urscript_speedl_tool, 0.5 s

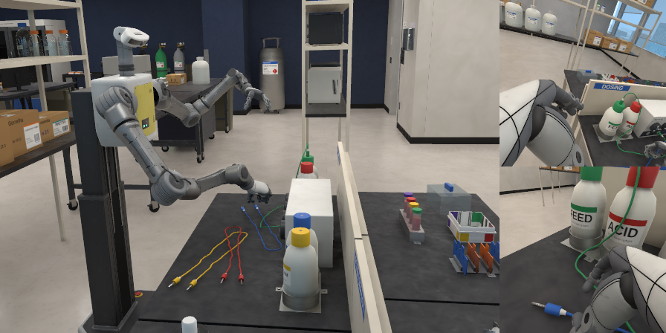R 18 718 2009, -9 87 49, 98 0 18, 18, tips 16 26 122, 18 75 124, 7 47 80, -11 44 72. L 24 366 2493, -10 64 -76, -99 0 14, 104, tips 9 10 133, 25 -112 135, 7 -113 135, -11 -113 131. Base. Camera 772, -1 27 96, 100 3 0

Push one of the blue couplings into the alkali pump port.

speedl(in_tool([-0.001, 0.002, 0.083, 0.03, 0.01, -0.07]), a=5) # right
rq_move(227) # right
set_thumb([0.002, 0.012, 0.000]) # right
set_index([0.000, -0.011, 0.001]) # right
set_middle([0.000, 0.000, 0.000]) # right
set_ring([0.000, 0.000, 0.000]) # right
speedl(in_tool([0.000, 0.000, 0.000, 0.00, 0.00, 0.00]), a=5) # left
rq_move(0) # left
set_thumb([0.000, 0.000, 0.000]) # left
set_index([0.000, 0.000, 0.000]) # left
set_middle([0.000, 0.000, 0.000]) # left
set_ring([0.000, 0.000, 0.000]) # left
set_base([0.000, 0.000, 0.000])
